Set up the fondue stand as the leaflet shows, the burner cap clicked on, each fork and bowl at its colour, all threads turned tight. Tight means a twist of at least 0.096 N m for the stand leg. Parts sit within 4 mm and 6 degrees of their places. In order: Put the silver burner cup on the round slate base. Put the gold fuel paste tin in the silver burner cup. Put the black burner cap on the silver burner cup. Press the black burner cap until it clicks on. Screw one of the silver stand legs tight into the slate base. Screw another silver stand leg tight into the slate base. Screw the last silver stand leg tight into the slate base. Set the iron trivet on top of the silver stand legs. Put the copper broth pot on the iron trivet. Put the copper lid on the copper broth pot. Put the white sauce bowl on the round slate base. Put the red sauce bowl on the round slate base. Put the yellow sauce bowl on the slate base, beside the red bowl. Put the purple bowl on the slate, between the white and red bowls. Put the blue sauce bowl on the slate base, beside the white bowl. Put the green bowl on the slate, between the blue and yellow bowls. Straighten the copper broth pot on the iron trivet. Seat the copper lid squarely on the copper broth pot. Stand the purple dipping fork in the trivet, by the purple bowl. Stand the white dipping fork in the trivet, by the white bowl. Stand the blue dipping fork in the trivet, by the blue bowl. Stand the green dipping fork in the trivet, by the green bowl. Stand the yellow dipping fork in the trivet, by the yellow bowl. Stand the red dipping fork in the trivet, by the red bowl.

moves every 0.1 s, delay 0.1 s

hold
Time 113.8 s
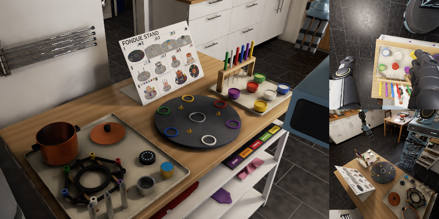C535 R660610539500600499433500426153t500408676i530590678m500590678r470590678e668460457

R500499500
hold
Re500502498
Re499503496
Re499504495
Re500504495
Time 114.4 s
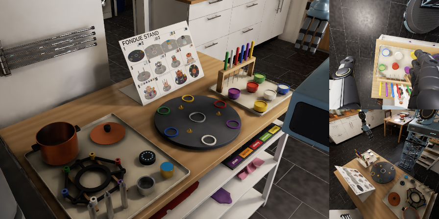C535 R660610539500600500433500426153t500408676i530590678m500590678r470590678e667461456

Re500505494
R500499500e499506494
Re498507493
Re498508492
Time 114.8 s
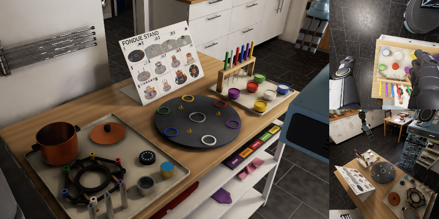C535 R660610539501600500433500426153t500408676i530590678m500590678r470590678e667464453

R500499500e499509492
Re499509492
Re498510492
Re498511492
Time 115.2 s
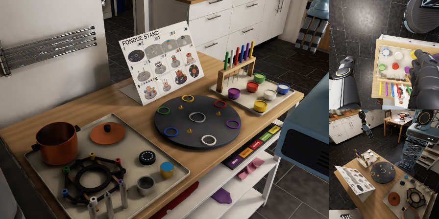C535 R660610539500600500433500426153t500408676i530590678m500590678r470590678e666468450

Re498510492
Re498510492
Re498511492
Re497512492
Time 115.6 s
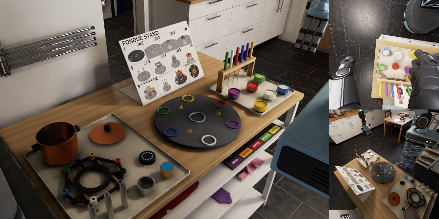C535 R660610539500600500433500426153t500408676i530590678m500590678r470590678e665472446

Re497512492
Re497512492
R500500500e497512492
Re498513493
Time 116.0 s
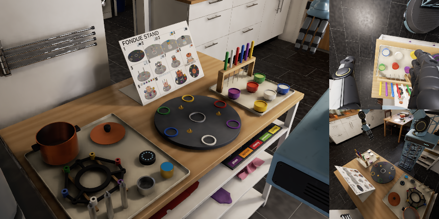C535 R660610539500600500433500426153t500408676i530590678m500590678r470590678e664478443

Re498512493
R500500500e497511494
Re498510495
Re498508496
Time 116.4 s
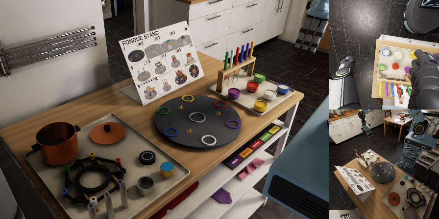C535 R660610539500600500433500426153t500408676i530590678m500590678r470590678e663482440

Re499506497
R500501500
Re499504499
hold
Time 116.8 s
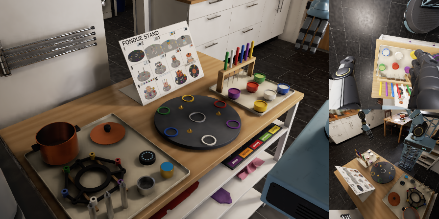C535 R660610539500600500433500426153t500408676i530590678m500590678r470590678e662484439

hold
hold
hold
R494494494
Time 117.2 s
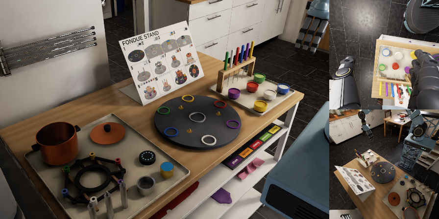C535 R660610539500600499433500426153t500408676i530590678m500590678r470590678e662485439

R485488487
R472486477
R462490468500501500500
R456493463
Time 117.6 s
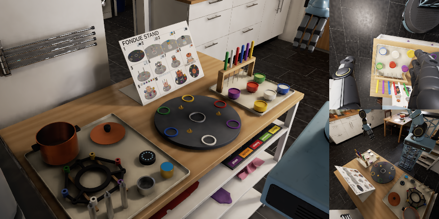C535 R651605532500600500433500426153t500408676i530590678m500590678r470590678e656476431

R453495461
R453497461
R454499461499501501500
R453499460e479483479
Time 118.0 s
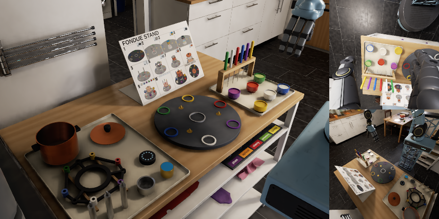C535 R631604515501600500432501427153t500408676i530590678m500590678r470590678e644466422

R453499460
R453500461
R453501461499501501500
R453501461
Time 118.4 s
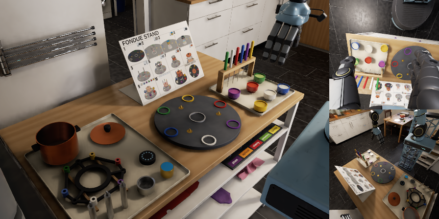C535 R610604498501600500431501428153t500408676i530590678m500590678r470590678e633459412

R453501461500501500500
R453502461
R453502461499501501500
R454503461
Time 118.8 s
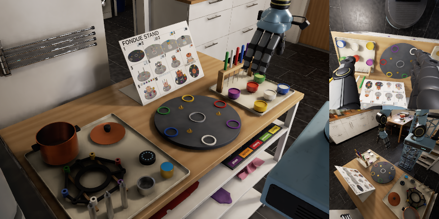C535 R589605481501600501430501429153t500408676i530590678m500590678r470590678e621455404

R453503461e484495488
R452503461e485496490
R453503461499501501500e485497492
R453504461
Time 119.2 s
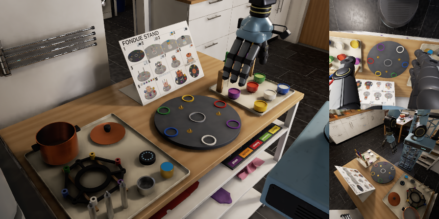C535 R569606464501600501429501429153t500408676i530590678m500590678r470590678e613453399

R452504461
R452505461
R453505462499501501500
R455505463e488503510
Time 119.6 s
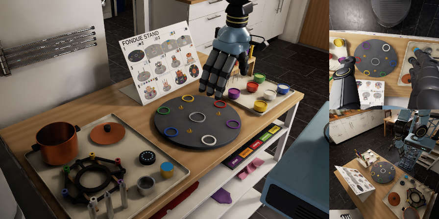C535 R548608446501600500428501430153t500408676i530590678m500590678r470590678e606453398

R457505465e489505514
R459504467e487505516
R461505469499501501500
R462505469
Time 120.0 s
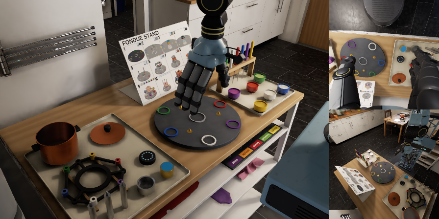C535 R530610432501600501428501431153t500408676i530590678m500590678r470590678e599455404

R462506469
R462506469
R463506469
R463507468500501501500
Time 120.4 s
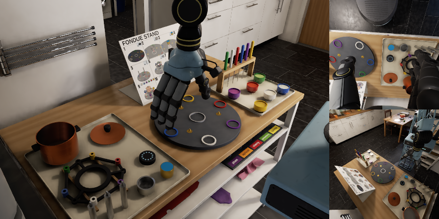C535 R514613418501600500427501432153t500408676i530590678m500590678r470590678e588458410

R463507468
R463508468e468513510
R463509468e466514510
R462511469499501501500
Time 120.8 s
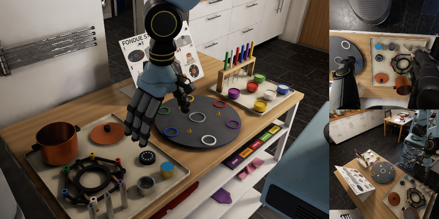C535 R497616404501600501426501433153t500408676i530590678m500590678r470590678e573463413

R463513469
R472513476
R483511485
R493508493
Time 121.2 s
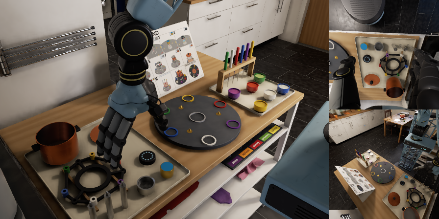C535 R483622393501600500425501433153t500408676i530590678m500590678r470590678e558469414

R498506498
R500503500
hold
hold
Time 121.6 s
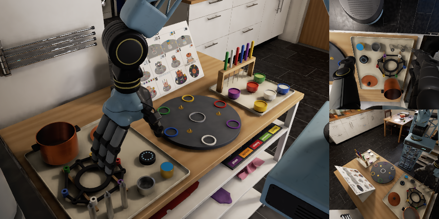C535 R482624392500600500426500433153t500408676i530590678m500590678r470590678e557470414

R500500500
hold
hold
R501497501500507500500t500501500i500499500m500499500r500499500
R502496503500515500500t500504500i500496500m500496500r500496500
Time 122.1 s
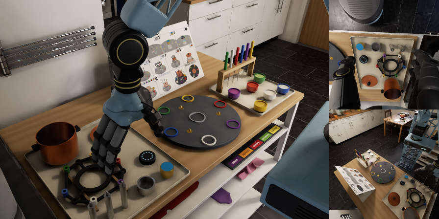C535 R482623392500600500423500436153t500408676i530590678m500590678r470590678e557470413

R504502505500526500500t500508500i500492500m500492500r500492500
R505511507500537500500t500510500i500490500m500490500r500490500
R505518507499543500500t500510500i500490500m500490500r500490500
R506521507499546500500t500509499i500490499m500490499r500490499
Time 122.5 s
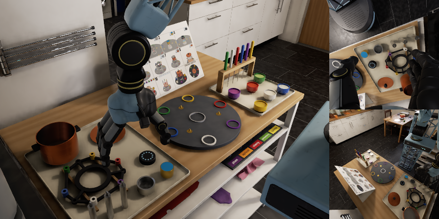C535 R483627395500600500401500483138t500418677i530579679m500579679r470579679e555469408

R506523509500547501500t500507499i500490499m500490499r500490499e484504486
R506524509501546501500t500506500i500489500m500489500r500489500e482505485
R506527508501547500500t500506500i500489500m500489500r500489500e479507483
R506529508500548500500t500507500i500489500m500489500r500489500
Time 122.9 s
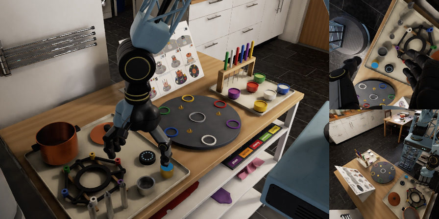C535 R486638398499600501415499552117t500426676i530566678m500566678r470566678e547471402

R506531508501548500500t500508500i500489500m500489500r500489500
R506532508501548501500t500509499i500489500m500489500r500489500
R505533507501542501500t500509499i500488500m500488500r500488500
R504531506501532500500t500510500i500489500m500489500r500489500
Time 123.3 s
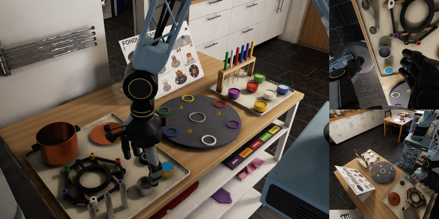C535 R488652402499600502469498595095t500435676i530553678m500553678r470553678e535478395

R503526504501519500500t500510500i500495500m500495500r500495500
R501520501501508500500t500511500i500496500m500496500r500496500
R501513500t500510500
R500508500t500499500i500499500m500499500r500499500
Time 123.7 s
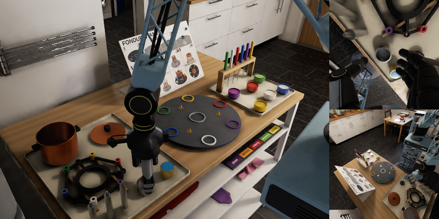C535 R489662403500600502487498599077t500446676i530546678m500546678r470546678e527484393

R501504500t500505500i500495500m500495500r500495500
Rt500501500i500499500m500499500r500499500
Rt500505500
Rt500502500
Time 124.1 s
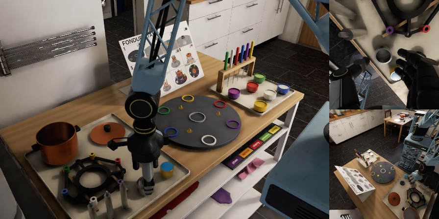C535 R489663403500600503487497599073t500449676i530545678m500545678r470545678e526485393

Rt500509499i500496499m500496499r500496499
Rt500501500i500501500m500501500r500501500
Rt500502500
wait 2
R498507498
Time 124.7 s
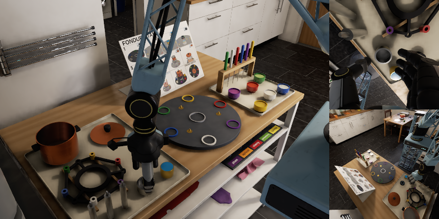C535 R489663403500600503487497599070t500452676i530545678m500545678r470545678e526485393

R497514497
R498517498
R500515499
R500510500
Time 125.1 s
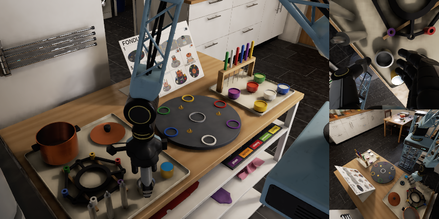C535 R488668402500600503487497599070t500452676i530545678m500545678r470545678e521490392

R500505500
R500502500
hold
hold
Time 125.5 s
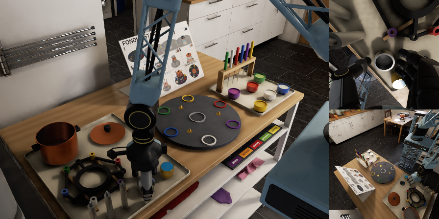C535 R488671402500600503487497599070t500452676i530545678m500545678r470545678e520491392

Rt500502500i500498500m500498500r500498500
R500499500500499501500t500505500i500495500m500495500r500495500
Rt500509500i500491500m500491500r500491500
Rt500506500i500495500m500495500r500495500
Rt500508499i500496500m500496500r500496500
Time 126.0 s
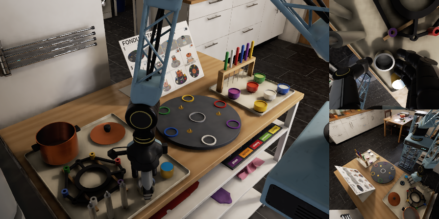C535 R488670402499600503486497599058t500458676i530539678m500539678r470539678e520491393

Rt500518496i500491498m500491498r500491498
Rt500527492i500485497m500485497r500485497
R500500500500499500500t500526492i500486497m500483497r500486497
Rt500521494i500490498m500479496r500490498
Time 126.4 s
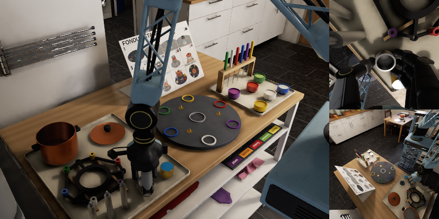C535 R488670402499600503485497599051t500468674i530527676m500542678r470529676e520491393

R500499500t500515496i500497500m500481497r500494499
R500493500500501500500t500509498i500501501m500484498r500498500
R501484501t500506499i500503501m500487498r500500501
R505474507500501500500t500503500i500505501m500488498r500501501
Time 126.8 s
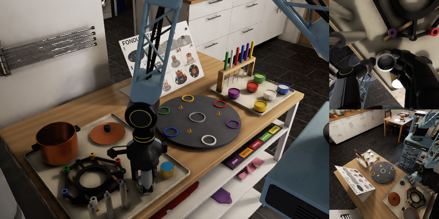C535 R488667402499600503486497599052t500467675i530527676m500542679r470529677e522488392

R509469516t500502500i500505501m500489499r500502501
R516471531t500501500m500490499r500503501
R523476544t500501500i500503501m500491499e533482533
R527483550t500501500m500493499e532487538
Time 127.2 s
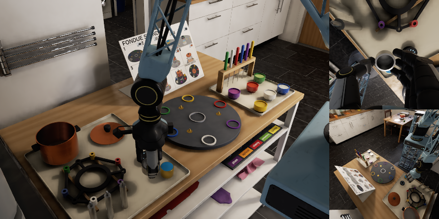C535 R495655414499600503486497599053t500463676i530532677m500540679r470531678e535479400

R527488552r500502500
R527493552m500493499r500501500
R528495553m500492499
R529497553t500504500
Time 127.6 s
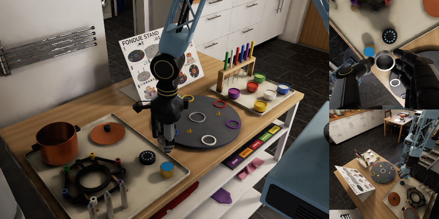C535 R507651437499600502486497599053t500462676i530533678m500539679r470533678e548476416

R528498552r500499500
R527500552t500505499
R528502553
R529504553t500504499m500494499
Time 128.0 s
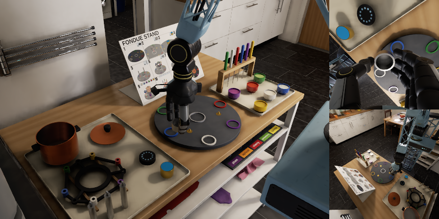C535 R520651460499600502486498599053t500462676i530533678m500539679r470532678e559478430

R528505552t500503499r500501500
R527506552t500502499m500494499e524512532
R527508551e524514531
R524511544t500504500m500493499e518515527
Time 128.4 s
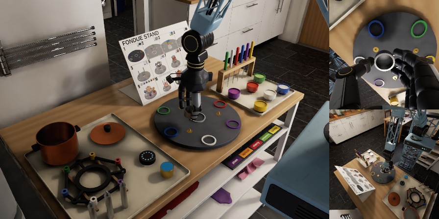C535 R532654482499600502486498599054t500462676i530533678m500538679r470533678e570483444

R518512534t500506499i500499500r500499500e512514522
R510513519t500507498m500492498r500498499e503512515
R504514507t500507498e496511509
R500511501t500505499m500493499r500499500e494507504
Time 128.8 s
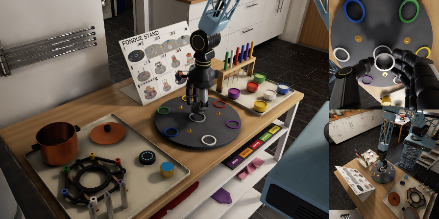C535 R538660492499600502486498599053t500463676i530532678m500539679r470531677e573489452

R499506499
R500502499
Rt500504500r500501500
Ri500501500
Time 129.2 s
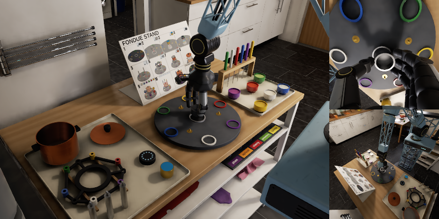C535 R538662492499600502486498599053t500463676i530532678m500539679r470532678e572490453

Rt500503500m500493499
hold
Rm500494499
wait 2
R500504497
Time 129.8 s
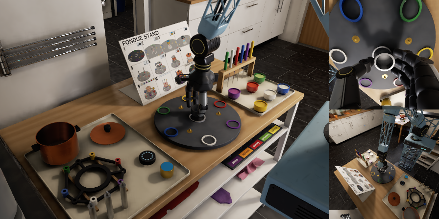C535 R538662492499600503486497599053t500462676i530533678m500538679r470532678e572490452

R499508495
R499507496
R499504498
R500504499
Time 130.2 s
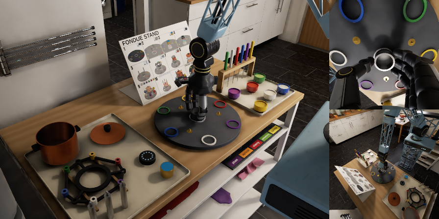C535 R537665491499600502486497599053t500462676i530533678m500538679r470532678e570491453

R500504499
R500504500
R500504500
hold
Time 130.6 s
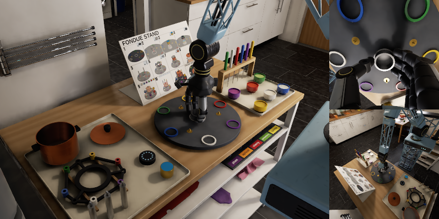C535 R537667490499600502486497599053t500462676i530533678m500538679r470532678e569493454

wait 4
Rt500502499m500497499
Rt500501500m500499500
R500500500500501500500t500499500i500501500m500501500r500501500
Rt500499500
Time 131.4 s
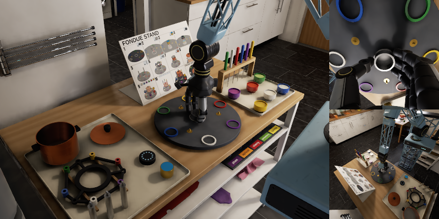C535 R537667490499600503487497599055t500462676i530533678m500539679r470532678e569493454

Rt500498500i500502500m500501500r500502500
R500499500t500498500i500502500m500501500r500502500
R500491499t500495500i500506500m500505500r500506500
R498482495500501500500t500492500i500510500m500507500r500510500
R493480484500505500500i500510500m500507499r500510500
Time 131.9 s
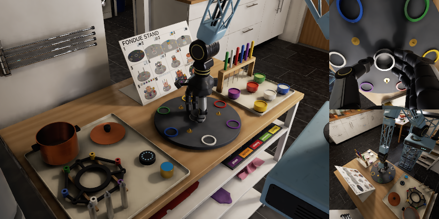C535 R537664490499600503487497599060t500458676i530537678m500542679r470536678e570490452

R487483471500511500500m500504499
R482487458500516499500m500500499r500504500
R479488450500519499500m500499500
R478489448500519500500
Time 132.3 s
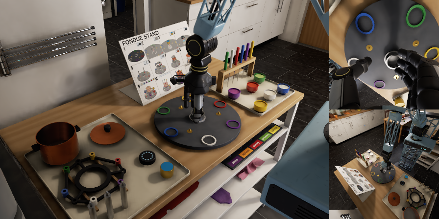C535 R531657476500600503506497600071t500453676i530545678m500547678r470545678e561482437

R478491449500519500500
R479494451499518500500e477491464
R479495452499518500500e480492466
R480496452500518499500e482494467
